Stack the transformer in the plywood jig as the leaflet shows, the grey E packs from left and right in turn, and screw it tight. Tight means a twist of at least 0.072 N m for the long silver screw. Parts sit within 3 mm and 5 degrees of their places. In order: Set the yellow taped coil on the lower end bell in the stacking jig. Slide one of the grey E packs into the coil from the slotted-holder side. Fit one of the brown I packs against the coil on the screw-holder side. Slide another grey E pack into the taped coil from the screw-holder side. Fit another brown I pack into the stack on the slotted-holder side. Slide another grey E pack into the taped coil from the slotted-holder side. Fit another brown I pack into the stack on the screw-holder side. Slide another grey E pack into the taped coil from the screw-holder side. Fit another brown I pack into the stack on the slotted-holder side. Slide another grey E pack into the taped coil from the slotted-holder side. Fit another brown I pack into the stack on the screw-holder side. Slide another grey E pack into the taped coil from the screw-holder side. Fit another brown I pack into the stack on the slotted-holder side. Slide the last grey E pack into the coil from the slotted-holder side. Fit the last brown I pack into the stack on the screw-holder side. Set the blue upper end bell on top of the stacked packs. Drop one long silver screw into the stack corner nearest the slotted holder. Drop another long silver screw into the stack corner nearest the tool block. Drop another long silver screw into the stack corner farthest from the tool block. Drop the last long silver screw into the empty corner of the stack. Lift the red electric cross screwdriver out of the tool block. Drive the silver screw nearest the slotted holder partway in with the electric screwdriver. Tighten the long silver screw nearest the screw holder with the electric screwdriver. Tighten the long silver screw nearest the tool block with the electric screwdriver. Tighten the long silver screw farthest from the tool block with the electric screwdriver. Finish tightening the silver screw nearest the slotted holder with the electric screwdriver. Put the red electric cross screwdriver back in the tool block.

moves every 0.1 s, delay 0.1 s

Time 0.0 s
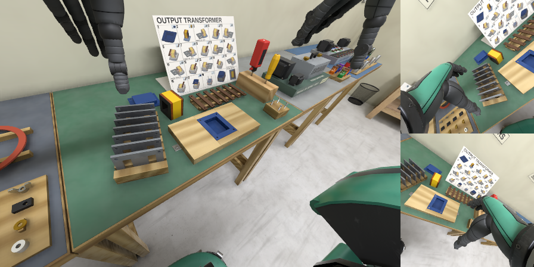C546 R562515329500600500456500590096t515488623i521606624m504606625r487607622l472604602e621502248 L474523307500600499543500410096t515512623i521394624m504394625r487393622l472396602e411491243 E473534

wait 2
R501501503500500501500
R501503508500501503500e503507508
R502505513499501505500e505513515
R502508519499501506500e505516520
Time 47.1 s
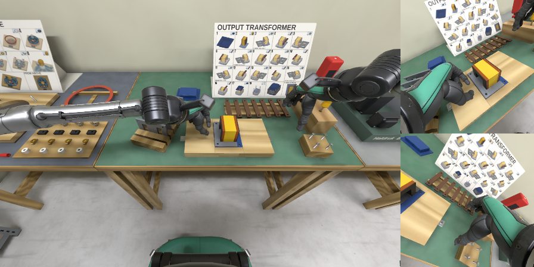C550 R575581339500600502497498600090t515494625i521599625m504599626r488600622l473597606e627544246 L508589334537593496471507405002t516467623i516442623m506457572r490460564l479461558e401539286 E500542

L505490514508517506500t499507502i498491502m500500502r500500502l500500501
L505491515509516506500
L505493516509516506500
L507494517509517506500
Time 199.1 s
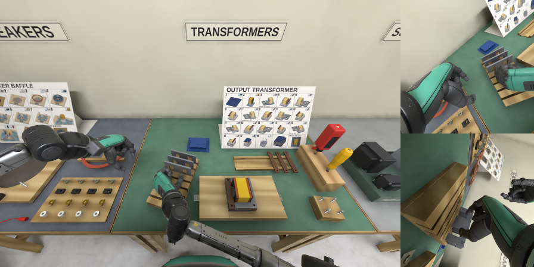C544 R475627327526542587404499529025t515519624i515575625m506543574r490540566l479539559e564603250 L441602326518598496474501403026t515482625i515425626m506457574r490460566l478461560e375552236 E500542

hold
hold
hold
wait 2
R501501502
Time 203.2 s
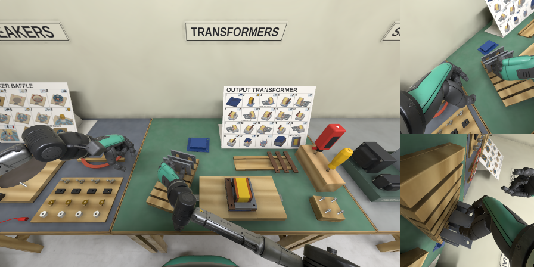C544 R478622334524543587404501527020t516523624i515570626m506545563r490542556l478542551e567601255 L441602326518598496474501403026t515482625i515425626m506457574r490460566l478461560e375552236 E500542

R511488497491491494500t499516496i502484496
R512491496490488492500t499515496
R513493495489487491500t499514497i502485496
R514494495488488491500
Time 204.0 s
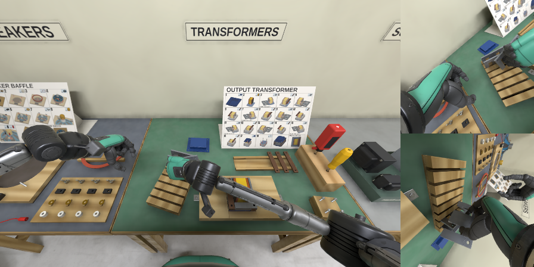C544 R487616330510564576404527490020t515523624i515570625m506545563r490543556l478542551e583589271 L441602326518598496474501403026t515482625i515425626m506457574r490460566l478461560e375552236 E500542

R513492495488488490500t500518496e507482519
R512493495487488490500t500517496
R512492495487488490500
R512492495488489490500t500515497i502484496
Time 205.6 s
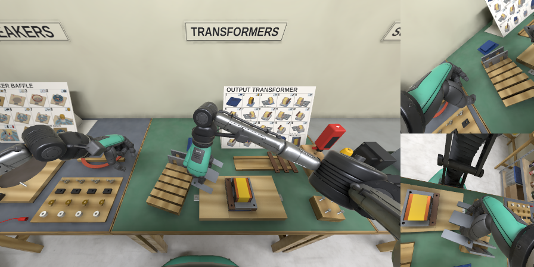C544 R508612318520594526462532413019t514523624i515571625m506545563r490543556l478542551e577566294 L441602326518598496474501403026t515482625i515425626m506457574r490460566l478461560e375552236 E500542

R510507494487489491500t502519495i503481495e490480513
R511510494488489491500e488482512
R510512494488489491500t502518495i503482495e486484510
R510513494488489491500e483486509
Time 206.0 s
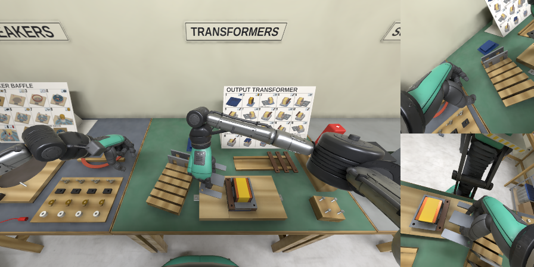C544 R512616315530594513481519404019t515523624i515571625m506545563r490543556l478542551e572559299 L441602326518598496474501403026t515482625i515425626m506457574r490460566l478461560e375552236 E500542

R509515494488489492500e482490507
R508516495490490493500e482494505
R506516497493493495500t502519495i503480495e484497503
R504514498495496497500e488501501
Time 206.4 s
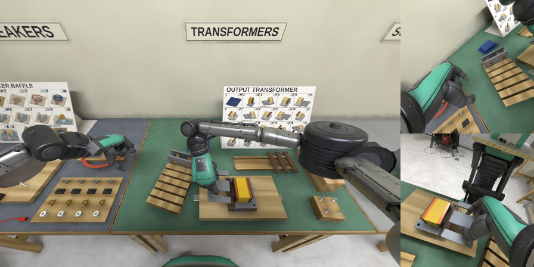C544 R517623313540592503498504400019t515523624i515571625m506545563r490543556l478542551e564556301 L441602326518598496474501403026t515482625i515425626m506457574r490460566l478461560e375552236 E500542

R502510498497498498500
R501506499
R500502500
R500500500t502518496i503482495
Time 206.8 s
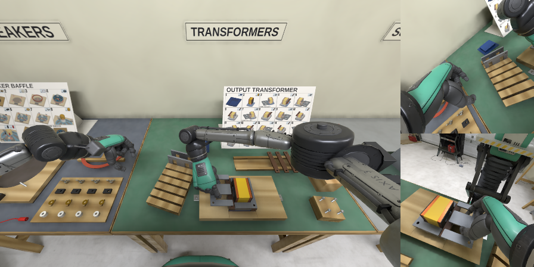C544 R518627312542591500500500400019t515523624i515571625m506545563r490543556l478542551e562557301 L441602326518598496474501403026t515482625i515425626m506457574r490460566l478461560e375552236 E500542

Rt502517496
hold
hold
Rt502518496
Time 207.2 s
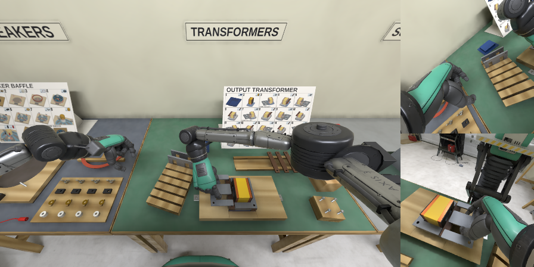C544 R518628312542591501500501400020t515523624i516570625m506545563r490543556l478542551e562557301 L441602326518598496474501403026t515482625i515425626m506457574r490460566l478461560e375552236 E500542

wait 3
R500500499
R501501499
R501501499500501500500
R502501499500502500500
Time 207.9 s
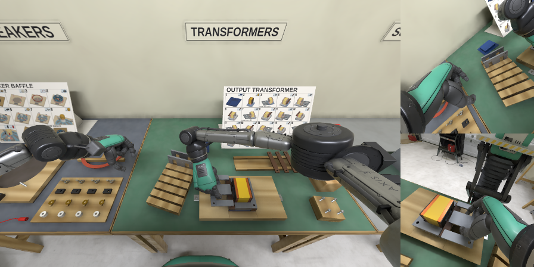C544 R518628312542591500500501400020t515523624i516570625m506545563r490543556l478542551e562557301 L441602326518598496474501403026t515482625i515425626m506457574r490460566l478461560e375552236 E500542

R503501499
R504501499500501500500t503519495
R505500499
R505499499
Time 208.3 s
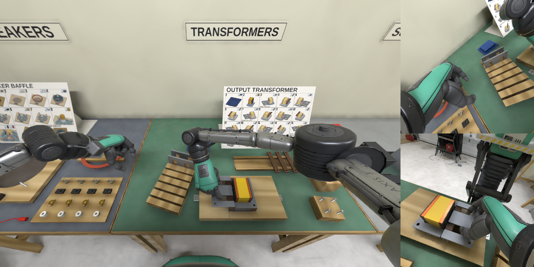C544 R520629311542591500498501400019t515523624i516570625m506545563r490543556l478542551e564558300 L441602326518598496474501403026t515482625i515425626m506457574r490460566l478461560e375552236 E500542

R505499500e505494501
R506499500e504492503
R506498500e504492502
R505498499e504495501
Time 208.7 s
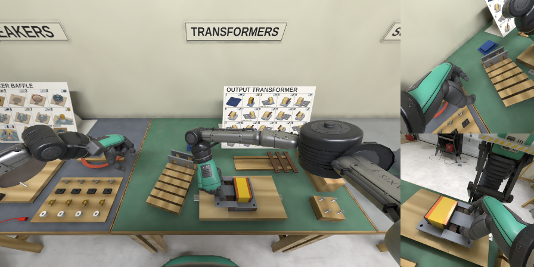C544 R522629311542591500498501400019t515523624i516570625m506545563r490543556l478542551e566555301 L441602326518598496474501403026t515482625i515425626m506457574r490460566l478461560e375552236 E500542

R505498500e504496500
R506500499e505499500
R506499500e505499500
R505499500e505499500
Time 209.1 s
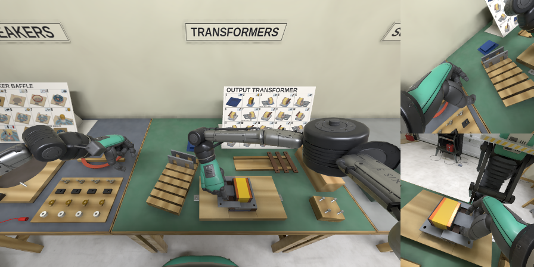C544 R525629311542591500498501400019t515523624i516570625m506545563r490543556l478542551e568554301 L441602326518598496474501403026t515482625i515425626m506457574r490460566l478461560e375552236 E500542

R505499500
R505499499
R505499499
R504499500
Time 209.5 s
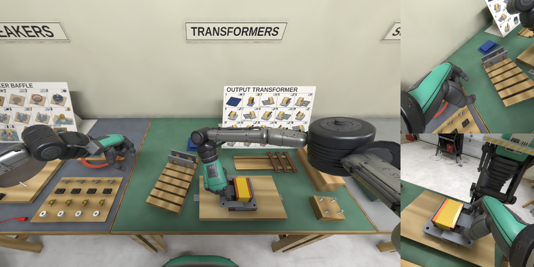C544 R527629311542591500498501400019t515523624i516570625m506545563r490543556l478542551e570554301 L441602326518598496474501403026t515482625i515425626m506457574r490460566l478461560e375552236 E500542

R503500500t504519495i501481495
hold
hold
Rt504518496i503483496
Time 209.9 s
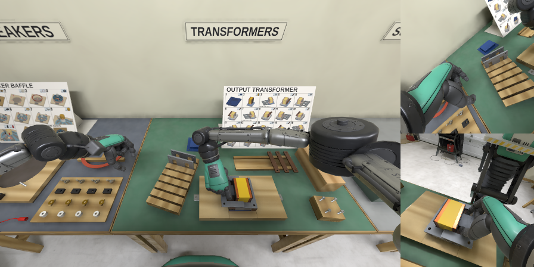C544 R527629311542591500498501400020t515523624i514570625m506545563r490543556l478542551e571554301 L441602326518598496474501403026t515482625i515425626m506457574r490460566l478461560e375552236 E500542

hold
hold
R501500499t501509498i501492498
Rt499500500i499500500
Rt499499500i499501500
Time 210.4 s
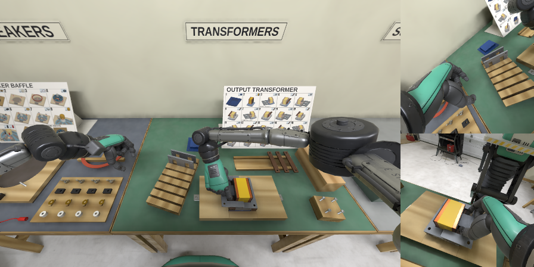C544 R528629311542591500498500400021t516522625i515571625m506545563r490543556l478542551e571554301 L441602326518598496474501403026t515482625i515425626m506457574r490460566l478461560e375552236 E500542

Rt500499500i500502500
Rt500498500i500502500
Rt500497500i500503500
Rt500496500i500504500
Rt500496500i500504500
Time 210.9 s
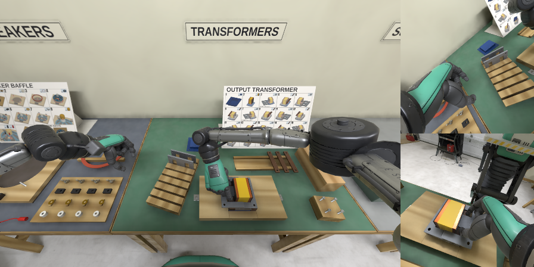C544 R528629311542591500498501400024t516519625i515573625m506545563r490543556l478542551e571554301 L441602326518598496474501403026t515482625i515425626m506457574r490460566l478461560e375552236 E500542

Ri500504500
hold
hold
hold
R500499500t500504500i501497500m500499511r500497510l501497508
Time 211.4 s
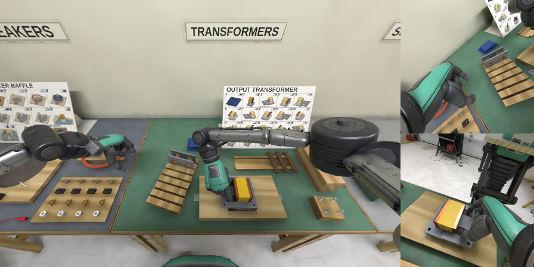C544 R528629311542591500498501400029t515517625i515577625m506545563r490543556l478542551e571554301 L441602326518598496474501403026t515482625i515425626m506457574r490460566l478461560e375552236 E500542

R500497500t500509499i501492499m500499509r500497508l501498507
R498495501500499500500t500512498i501489498m500500503r500499503l500499502
R495494503500498500500t500498500i500502500m500500504r500500502l500500502
R490494506500496500500m500499503e487494504
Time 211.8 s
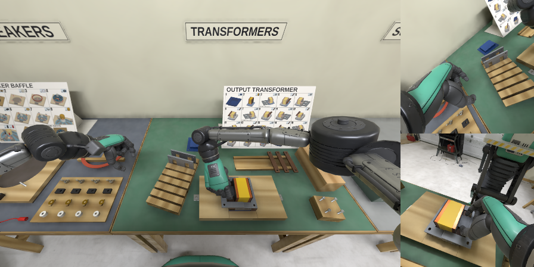C544 R527627312542591500499501400016t516525623i516569624m506544570r490541562l479539556e570553301 L441602326518598496474501403026t515482625i515425626m506457574r490460566l478461560e375552236 E500542

R484496510500494500500r500500502e476490506
R480500512500493500500m500500501r500500502l500500502e470493505
R479504512500493500500l500500501e469500502
R482507508500494500500
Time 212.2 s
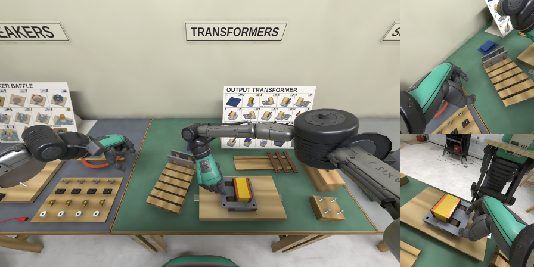C544 R519627317542591504509500400026t515518624i515575625m506543574r490540566l479539560e558551303 L441602326518598496474501403026t515482625i515425626m506457574r490460566l478461560e375552236 E500542

R487508504
R493507502
R497505501500499501500
R500503500
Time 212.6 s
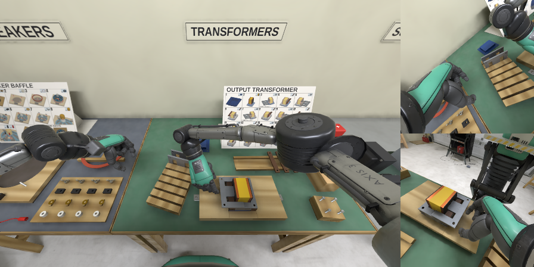C544 R515630318541591505512500401026t515518624i515575625m506543574r490540566l479539560e553553302 L441602326518598496474501403026t515482625i515425626m506457574r490460566l478461560e375552236 E500542

hold
hold
R500500500
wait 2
R501500500
R502500500
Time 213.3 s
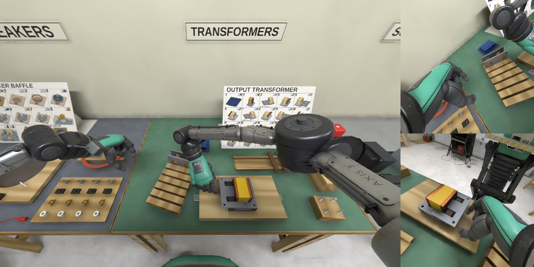C544 R515631318541591505512500401026t515518624i515575625m506543574r490540566l479539560e553553302 L441602326518598496474501403026t515482625i515425626m506457574r490460566l478461560e375552236 E500542

R504500500
R505499500
R505499500
R506500500
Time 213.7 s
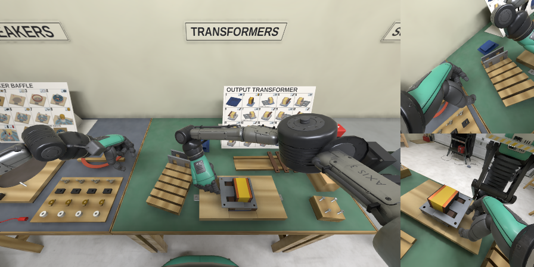C544 R517631318541591505512500401026t515518624i515575625m506543574r490540566l479539560e555553302 L441602326518598496474501403026t515482625i515425626m506457574r490460566l478461560e375552236 E500542

R506500500500500499500
R506500500
R506499500
R507499500i500500501
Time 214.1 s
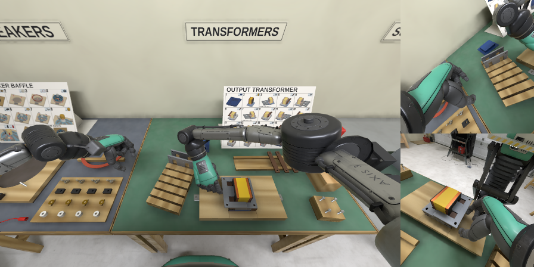C544 R520631318542591505512500401026t515518624i515575625m506543574r490540566l479539560e557553303 L441602326518598496474501403026t515482625i515425626m506457574r490460566l478461560e375552236 E500542

R506500500
R506500500
R506500500i500499500
R506500500
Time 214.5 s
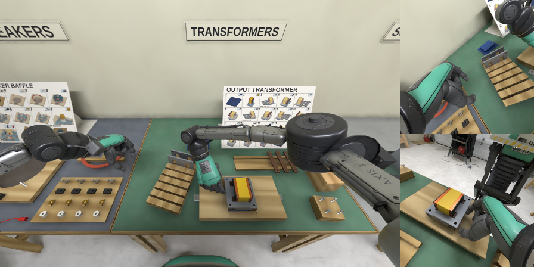C544 R522631318542591505512500401026t515518624i515575626m506543574r490540566l479539560e559553303 L441602326518598496474501403026t515482625i515425626m506457574r490460566l478461560e375552236 E500542

R505500500
R504500500
R503500500i500499499
hold
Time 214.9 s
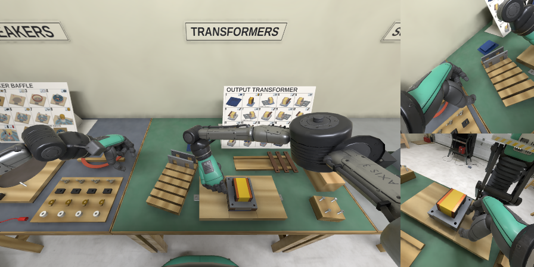C544 R524631318542591505512500401026t515518624i515575626m506543574r490540566l479539560e561553303 L441602326518598496474501403026t515482625i515425626m506457574r490460566l478461560e375552236 E500542

hold
hold
hold
Ri500500501
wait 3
Ri501501500
hold
hold
R500499500t499505500i500494500
R498498500
R495493500t500505500i500494500
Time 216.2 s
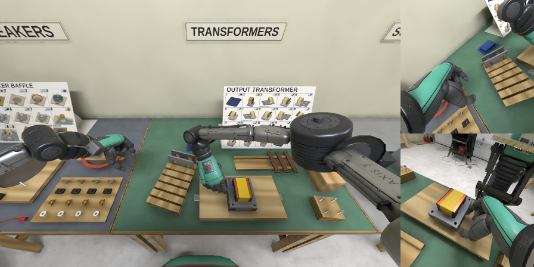C544 R524630318542591505512500401022t515521624i515573626m506543574r490540566l479539560e560553303 L441602326518598496474501403026t515482625i515425626m506457574r490460566l478461560e375552236 E500542

R493487500501500500500t500504500i500496500e497491502
R494481502502502501500t501500500
R497478505503505503500t501506499i501492498r500500499l500500499
R504480508504508506500t500502500i500499500r499500500l501500500
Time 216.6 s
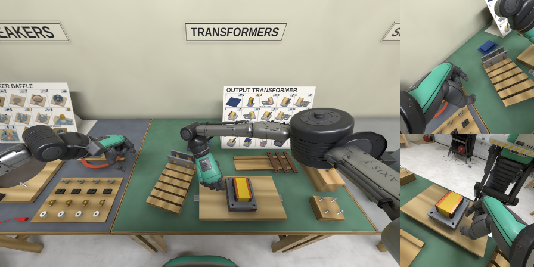C544 R521625319541591506510502401016t515524624i515567626m506543574r490540566l479539560e562549304 L441602326518598496474501403026t515482625i515425626m506457574r490460566l478461560e376552236 E500542

R510482511506511508500t500503499i500497499r500500499
R515485513507513509500t499500500i499503500r500500501
R517487514508514510500i500502500
R518490513508515510500
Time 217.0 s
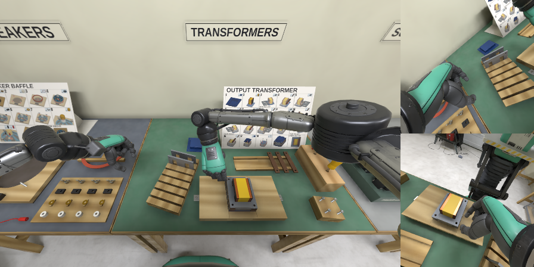C544 R525618324531595509493512401012t515527624i515565625m506543574r490540566l479539560e576544302 L441602326518598496474501403026t515482625i515425626m506457574r490460566l478461560e375552236 E500542

R519491513508515510500e537491489
R520493513508514510500
R521496512508514511500
R522498511508515511500
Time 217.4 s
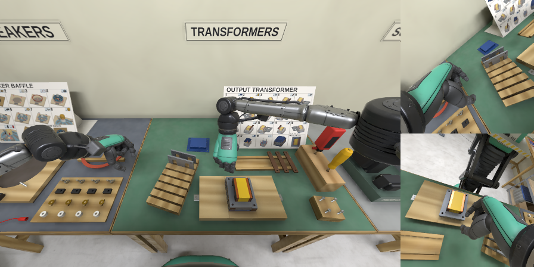C544 R533614330519597515469521407013t515527624i516567625m506543574r490540566l479539560e591541296 L441602326518598496474501403026t515482625i515425626m506457574r490460566l478461560e375552236 E500542

R523500511508515510500
R525503510508514510500
R525505509508514510500
R526508508508515510500
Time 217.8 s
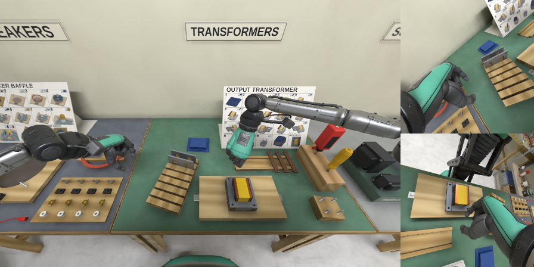C544 R543615335508597524446525419013t515527624i516567625m506543574r490540566l479539560e605543286 L441602326518598496474501403026t515482625i515425626m506457574r490460566l478461560e375552236 E500542

R527509508508515510500e527501472
R528512507508515510500e524501472
R528513506508515510500e522502471
R529515506508515510500
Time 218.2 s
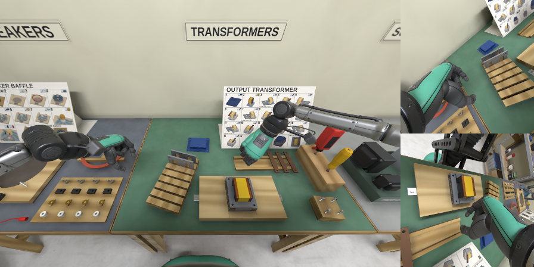C544 R554619339501594534426524437013t515527624i516567625m506543574r490540566l479539560e616544274 L441602326518598496474501403026t515482625i515425626m506457574r490460566l478461560e375552236 E500542

R529516505508515510500
R529516505509515510500
R528516505509515509500
R528515504508515509500
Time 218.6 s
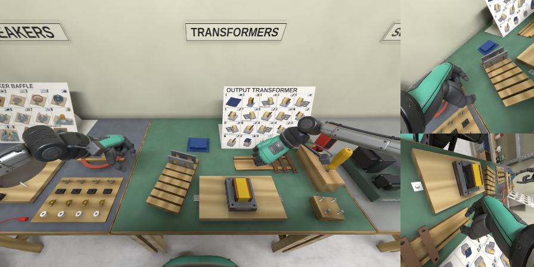C544 R566626341497589546411518458013t515527624i516567625m506543574r490540566l479539560e622546263 L441602326518598496474501403026t515482625i515425626m506457574r490460566l478461560e375552236 E500542

R527514504508515509500
R526512505509515509500
R524510505509515509500
R521508504508514508500
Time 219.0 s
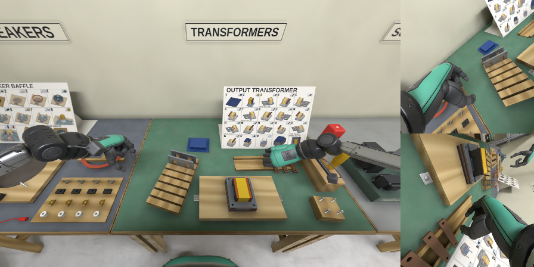C544 R578631344497582557402509481013t515527624i516567625m506543574r490540566l479539560e625547254 L441602326518598496474501403026t515482625i515425626m506457574r490460566l478461560e375552236 E500542

R518506503507512507500
R513504503505509505500
R507502502503505503500
R502500501501502501500
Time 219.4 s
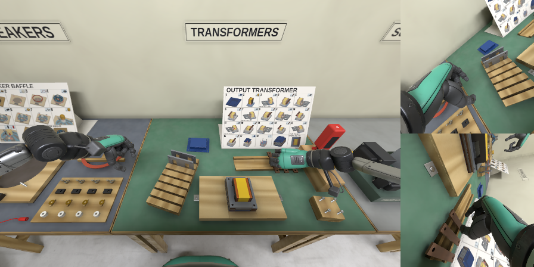C544 R585633346500577564400502498013t515527624i516567625m506543574r490540566l479539560e626548251 L441602326518598496474501403026t515482625i515425626m506457574r490460566l478461560e375552236 E500542

hold
R500500500
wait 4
R499501500
R499504500
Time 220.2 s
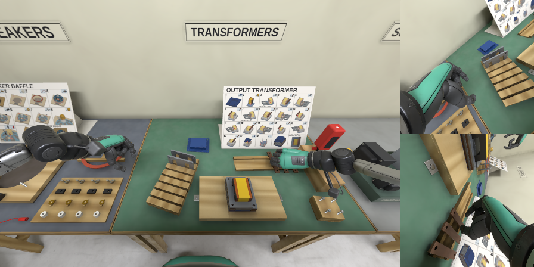C544 R585634346500577564400501499013t515527624i516567625m506543574r490540566l479539560e626548251 L441602326518598496474501403026t515482625i515425626m506457574r490460566l478461560e375552236 E500542

R499508500
R499511499
R499511499500500501500
R500508500e498509499
